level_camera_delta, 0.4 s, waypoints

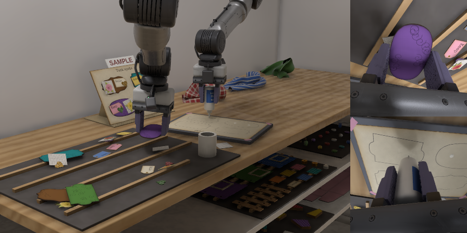R 105 359 1536, 0 100 0, 98 0 -22, 31. L -58 369 1255, -6 100 5, -97 -7 21, 55. Base. Camera 441, 0 26 97, 100 0 0

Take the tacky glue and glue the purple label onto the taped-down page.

R497496502500500500496 L562500556496550500497 B500500500
